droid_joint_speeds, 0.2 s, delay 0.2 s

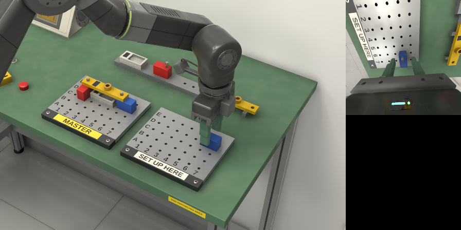R joints 5 52 64 -1 64 60, 666 -121 955, 0 -2 -100, 90 44 -1, 44. Torso joints 500. Base. Camera 96 -817 1836, 41 61 -68, 84 -54 2

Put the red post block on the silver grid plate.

[-0.12, -0.08, -0.05, 0.00, 0.13, 0.12, 0.60, 0.000, 0.000, 0.000, 0.00]
